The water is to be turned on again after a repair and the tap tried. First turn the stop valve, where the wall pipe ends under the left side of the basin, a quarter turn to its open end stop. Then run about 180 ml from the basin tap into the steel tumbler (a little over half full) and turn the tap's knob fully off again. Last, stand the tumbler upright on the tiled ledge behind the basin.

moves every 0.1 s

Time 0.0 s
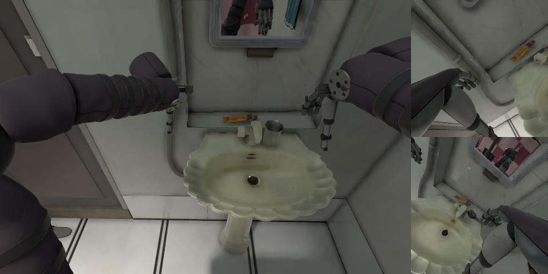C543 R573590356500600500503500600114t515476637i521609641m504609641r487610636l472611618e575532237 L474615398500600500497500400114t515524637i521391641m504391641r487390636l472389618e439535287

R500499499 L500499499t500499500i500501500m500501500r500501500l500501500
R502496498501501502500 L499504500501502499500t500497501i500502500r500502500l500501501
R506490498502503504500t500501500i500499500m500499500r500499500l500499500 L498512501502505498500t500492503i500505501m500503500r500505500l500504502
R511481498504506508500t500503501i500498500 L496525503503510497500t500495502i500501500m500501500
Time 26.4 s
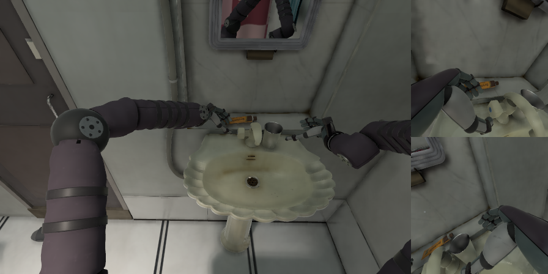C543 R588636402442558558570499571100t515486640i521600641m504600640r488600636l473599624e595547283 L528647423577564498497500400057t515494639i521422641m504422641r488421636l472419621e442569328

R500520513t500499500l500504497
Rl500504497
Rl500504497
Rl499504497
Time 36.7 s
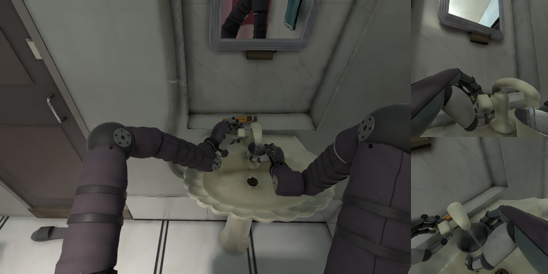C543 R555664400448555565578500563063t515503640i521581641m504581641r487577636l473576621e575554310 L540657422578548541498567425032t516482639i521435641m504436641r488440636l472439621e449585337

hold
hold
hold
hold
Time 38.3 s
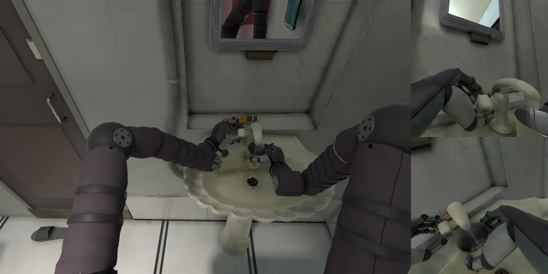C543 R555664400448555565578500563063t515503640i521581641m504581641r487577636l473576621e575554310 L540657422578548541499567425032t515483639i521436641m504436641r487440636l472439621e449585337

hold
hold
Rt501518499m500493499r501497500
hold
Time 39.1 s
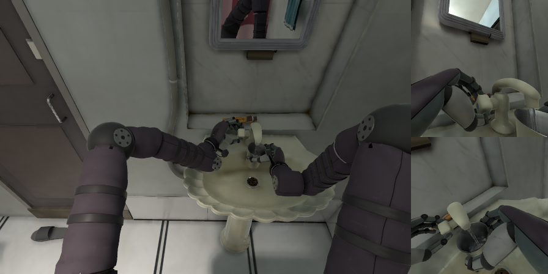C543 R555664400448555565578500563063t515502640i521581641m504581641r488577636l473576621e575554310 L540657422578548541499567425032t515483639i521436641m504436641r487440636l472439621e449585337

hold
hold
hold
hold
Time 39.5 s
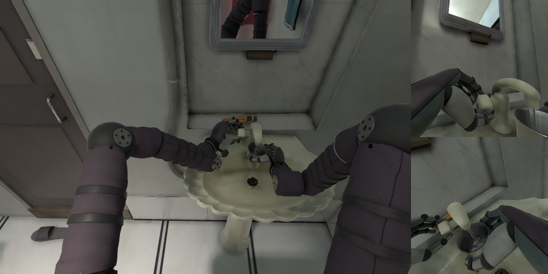C543 R555664400448555565578500563063t515502640i521581641m504581641r488577636l473576621e575554310 L540657422578548541499567425032t515483639i521436641m504436641r487440636l472439621e449585337

hold
hold
hold
hold
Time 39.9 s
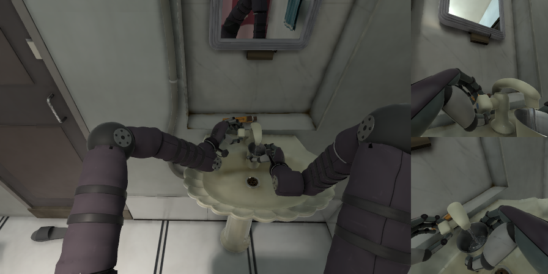C543 R555664400448555565578500563063t515502640i521581641m504581641r488577636l473576621e575554310 L540657422578548541499567425032t515483639i521436641m504436641r487440636l472439621e449585337

hold
hold
hold
hold
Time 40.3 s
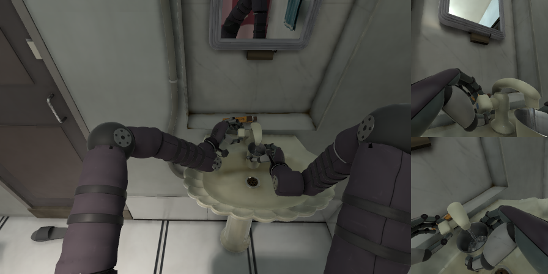C543 R555664400448555565578500563063t515502640i521581641m504581641r488577636l473576621e575554310 L540657422578548541499567425032t515483639i521436641m504436641r487440636l472439621e449585337

hold
L500500500500500500500
L500499501494500500500
L500498502486501501500
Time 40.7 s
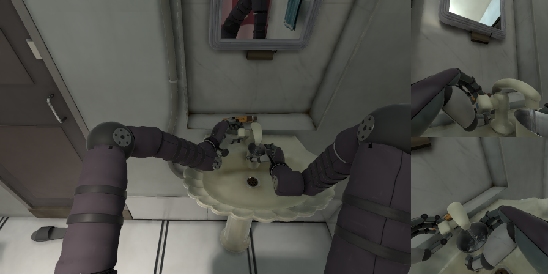C543 R555664400448555565578500563063t515502640i521581641m504581641r488577636l473576621e575554310 L540657422578549540499564423032t514483639i521436641m504436640r487439636l472439621e449584336

L500498503481501501500
L500498503478501501500
L499499502477501501500t497468491i499517493m501508497r500500501
L499500502475501501500
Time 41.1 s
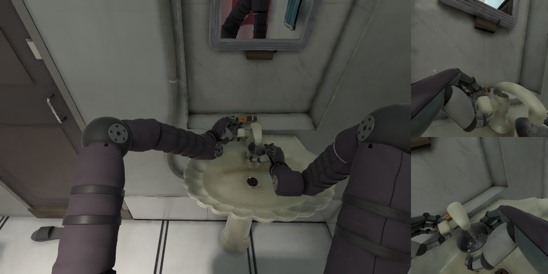C543 R555664400448555565578500563063t515502640i521581641m504581641r488577636l473576621e575554310 L540656423577557527499544410032t510485640i521439640m505437639r487438635l472439621e449579334

L499500502475501501500t500466491i499515494m500507498
L499500502475501501500
L499500501475501501500t501466490
L499500501475502501500
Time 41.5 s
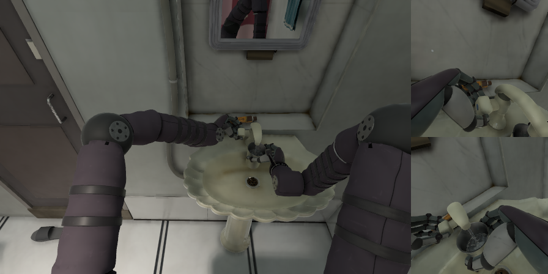C543 R554664400448555565578500563063t515502640i521581641m504581641r488577636l473576621e575554310 L540656423577563511499519402032t510485640i522439640m505436640r487438635l472439621e451575332

L499500501475502501500t502466490
L499500501475502500500
L500500501475501500500
L500500501476501500500t503467491
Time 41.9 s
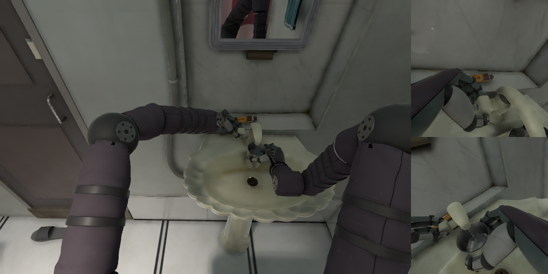C543 R554664399448555565578500563063t515502640i521581641m504581641r488577636l473576621e575554310 L540657423577564494499492400032t511484640i522438640m505436640r487438636l472439621e454575332

L500500500483501500500
L499499499490502500500
L499499498
Lt506467491r501502500
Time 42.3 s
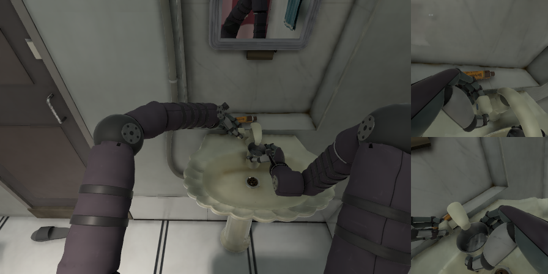C543 R554664399448555565578500563063t515502640i521581641m504581641r488577636l473576621e575554309 L540657423576563486498481402032t510484640i522439639m505435640r487438636l472439621e456577333

hold
hold
R505498495 Lt503483497i499508498m500505499r500501500
R512498491 Lt499500500i500501500m500501500r499500500
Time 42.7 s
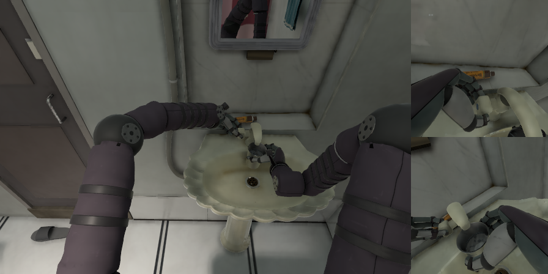C543 R555664399448555565578500563063t515502640i521581641m504581641r488577636l473576621e575554309 L540657423576563486498481402033t511485640i522438640m505435640r487438636l472439621e456577333

R522498486 Lt500502500i500498500m500498500r500498500l500498500
R529496482 Lt500504500i500496500m500496500r500495500l500495500
R535490482500501500500 Lt501510499i500490500m500490500r500486500l500487500
R538482485500503500500 L499498498t502502500i499496500m499496500r500494500l500491500
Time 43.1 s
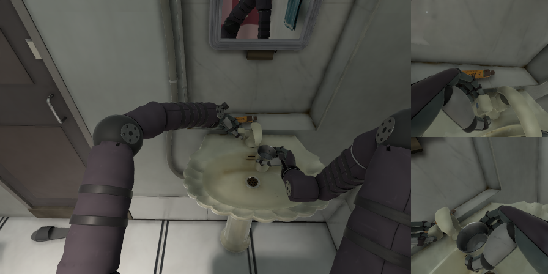C543 R565662394448555566578500562063t515502640i521581641m504581641r488577636l473576621e579553306 L540657423576563485497480402048t511492640i523430640m505427640r487428636l472430621e456577333

R537470493500505500500 L494493500t503504499i499492500m499492500r501492500l500489500
R535461502500507500500 L486488502t503503500i499493500r501494500l500490499
R532455513500508500500 L476480502
R529455523500509500500 L467474499501500500500t502504500i500495500m500497500r500495500l500494500
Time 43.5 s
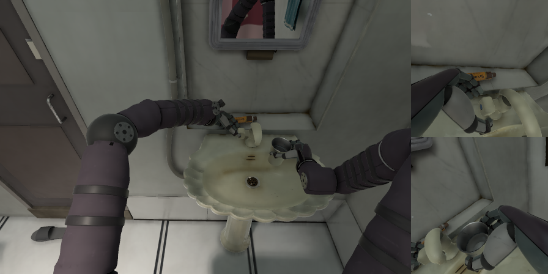C543 R576651395453555569583500556063t515502640i521581641m504581641r488577636l473576621e582546296 L536653424576563485497480402058t514495639i521423640m504422640r488421636l472419620e453576333

R526462534500510500500 L460469489503500500500t501502500
R521471543500510500500 L456468477505500500500t501502500i500497500m500498500r500497500l500497500
R516481551500510500500e475506525 L454467468507500500500
R513488555501509500500e459511538 L454469462508500500500t500502500i499497500m500498500r500498500l500498500
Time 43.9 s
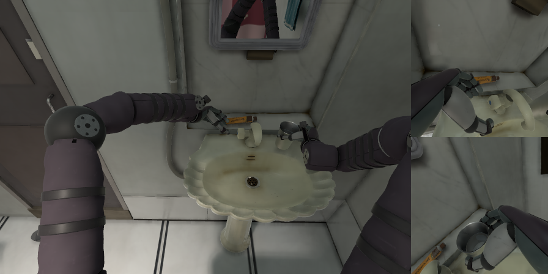C543 R584643410461555574588501547063t515502640i521581641m504581641r488577636l473576621e579545295 L522643417576564489498485401063t515497639i521419640m504419640r488418636l472415621e441566326

R510492558501509500500e448516544 L454469459508500500500t500502500m500498500
R509492559501509499500e447520544 L454470458508500500500t500503500i500497500m500497500r500497500l500498500
R507493557501508499500e455524541 L455470458508501500500
R506495553501507499500e466527537 L456471459507501500500t500502500m500498500l500498500
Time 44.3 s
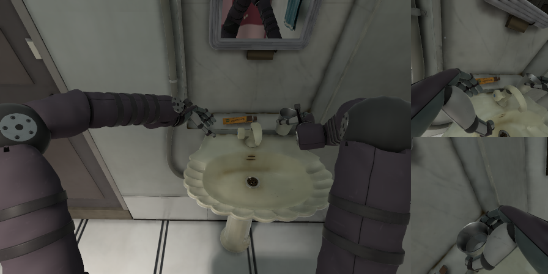C543 R588641429467554577592500539063t515502640i521581641m504581641r488577636l473576621e565550309 L507633405577564495498495400069t515500640i521416640m504417640r487415636l472413621e426555312

R504498548e475528533 L462475465506501500500
R502500543500503499500e482529529 L470480472505501500500
R502503540e489529527 L482487482
R501506536e494529524
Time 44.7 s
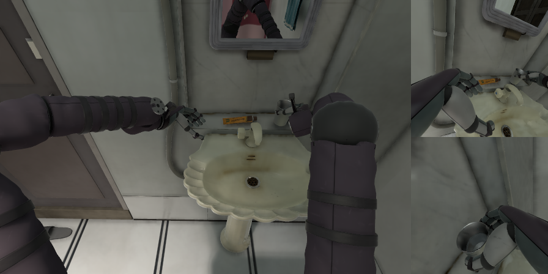C543 R590641443470555578593500536063t515502640i521581641m504581641r488577636l473576621e560559318 L498628397576565499498500400070t515500640i521416640m504416640r487415636l472412621e416551301

R501509526500501500500
R500511515
R501510506
R500507501
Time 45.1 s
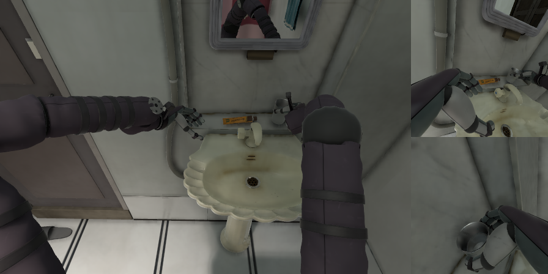C543 R590645449470555578594500535063t515502640i521581641m504581641r488577636l473576621e559565323 L498627396576564498497500400070t515500640i521416640m504416640r487415636l472412621e414551300

hold
hold
hold
hold
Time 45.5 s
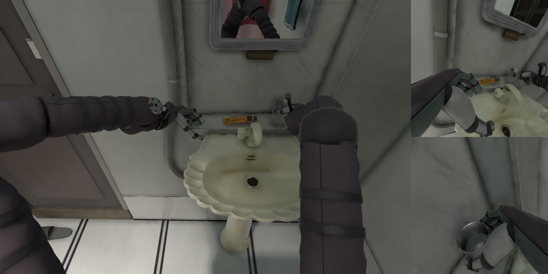C543 R590646449470555578594500535063t515502640i521581641m504581641r488577636l473576621e558566324 L498627396576564498497500400070t515500640i521416640m504416640r487415636l472412621e414551300

hold
R500500499
R501500499
hold
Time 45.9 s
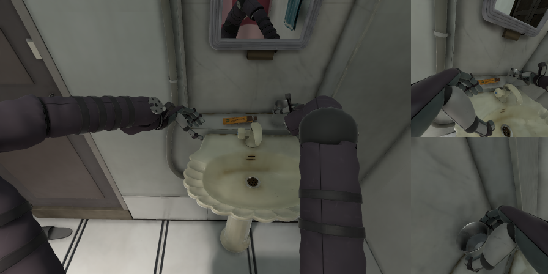C543 R590646449470555578594500535063t516502640i521581641m504580641r488577636l473576621e558566324 L498627397577564498497500400070t515500640i521416640m504416640r487415636l472412621e414551300

hold
hold
Rt500509499i499493499m500497499r500498500
Rt499500500i500500501m500500501r500501500
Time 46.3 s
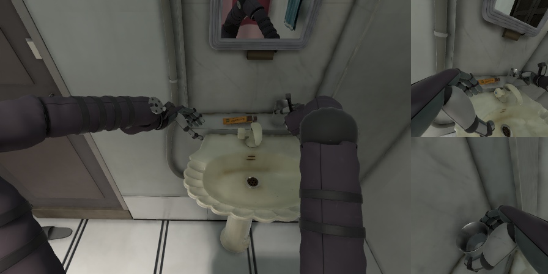C543 R590646449470555578594500535064t516502640i521581641m504581641r488577636l473576621e559566324 L498627397577564498497500400070t515500640i521416640m504416640r487415636l472412621e414551300

Rt500498500i500502500m500502500r500502500l500502500
Rt499495500i500504500m500504500r500504500l500505500
Rt499490499i500510499m500510499r500513500l500517500
Rt499488499i500511499m500510499r500515500l500514500
